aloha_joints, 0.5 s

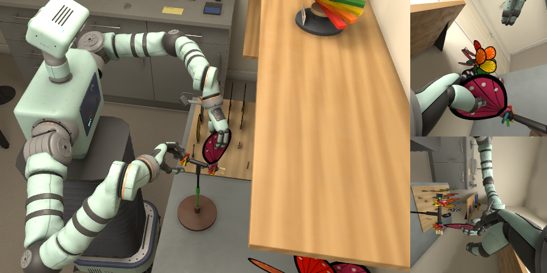R joints 25 78 18 117 139 -76 -44, 415 -283 1281, 70 22 -67, -8 97 23, 26, tips 13 20 104, 20 59 106, 5 58 105. L joints 100 24 -65 74 104 -65 40, 512 -150 1205, -1 -20 -98, -60 79 -15, 0, tips 13 -36 103, 20 -44 105, 6 -44 105. Torso joints 318. Base. Camera 480 -810 1994, -1 66 -75, 100 5 3
[1.743, 0.426, -1.128, 1.295, 1.818, -1.133, 0.701, 0.00, 0.013, -0.036, 0.103, 0.020, -0.044, 0.105, 0.006, -0.044, 0.105, 0.434, 1.367, 0.316, 2.042, 2.426, -1.332, -0.762, 0.32, 0.013, 0.020, 0.104, 0.020, 0.059, 0.106, 0.005, 0.058, 0.105, 0.318, 0.000, 0.000, 0.000]

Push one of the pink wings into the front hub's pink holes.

[1.721, 0.441, -1.113, 1.308, 1.821, -1.111, 0.692, 0.00, 0.023, -0.082, 0.059, 0.013, -0.017, 0.087, 0.002, -0.016, 0.084, 0.434, 1.367, 0.316, 2.041, 2.427, -1.332, -0.763, 0.32, 0.013, 0.020, 0.104, 0.020, 0.058, 0.105, 0.005, 0.058, 0.105, 0.318, 0.000, 0.000, 0.000]
